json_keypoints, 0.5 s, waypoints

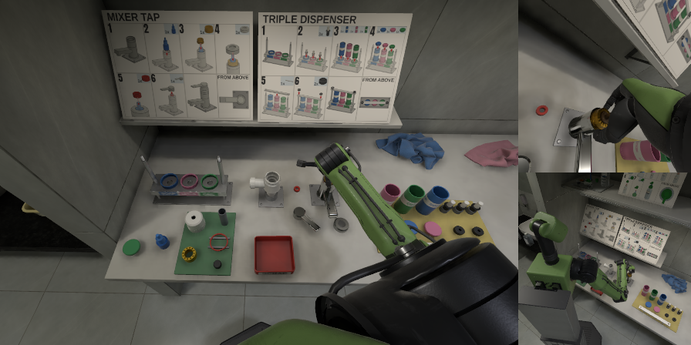R 458 -452 119, -12 -12 -98, 69 -73 0, 29, tips 15 16 124, 15 77 125, 7 43 74, -10 40 66. Base. Head -25 53. Camera 118 -32 787, 55 -25 -80, -42 -91 0
{"arm": {"points": [473.4, -437.5, 236.8, 441.7, -434.5, 118.5, 475.1, -469.9, 118.7], "thumb": [15.1, 16.3, 124.3], "index": [14.9, 76.7, 125.3], "middle": [6.6, 43.3, 74.4], "ring": [-9.8, 40.1, 65.9]}, "base": [0.0, 0.0, 0.000], "head": [-0.436, 0.924]}

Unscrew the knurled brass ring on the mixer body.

{"arm": {"points": [425.8, -460.4, 234.6, 452.1, -435.3, 118.5, 459.8, -474.5, 118.6], "thumb": [15.2, 22.6, 124.4], "index": [14.9, 70.2, 125.3], "middle": [6.6, 43.3, 74.5], "ring": [-9.8, 40.1, 66.0]}}
